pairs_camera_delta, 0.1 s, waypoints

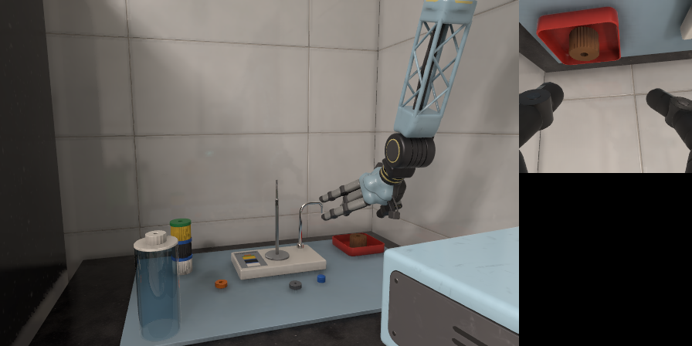R 309 113 1001, -12 59 79, -99 -6 -11, 82, tips 0 -54 176, 30 124 157, 0 52 178, -30 122 159. Camera 415, -1 -99 -13

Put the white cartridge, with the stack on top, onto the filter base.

position x=-53 y=+7 z=-26 rotation rx=-0.7 ry=-3.5 rz=-0.1 grip=+1 thumb thumb_x=+0 thumb_y=+0 thumb_z=+0 index index_x=+0 index_y=+0 index_z=+0 middle middle_x=+0 middle_y=+0 middle_z=+0 ring ring_x=+0 ring_y=+3 ring_z=-2
